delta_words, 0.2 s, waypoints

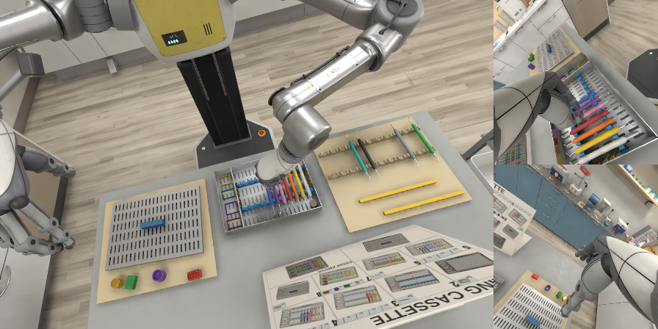R -330 327 135, 0 100 0, 21 0 -98, 104, tips 9 -10 133, 25 112 135, 7 113 135, -11 113 131. L -8 655 315, 18 98 4, 96 -18 21, 0, tips 17 -40 133, 17 -62 134, 7 -47 78, -11 -43 70. Base. Camera 721, -13 87 48, 99 15 0

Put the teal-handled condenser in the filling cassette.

R right 1 tipaway 0 L right 55 down 2 away 17 tipleft 1t500499500i500501500m500500500r500500500 B500500500
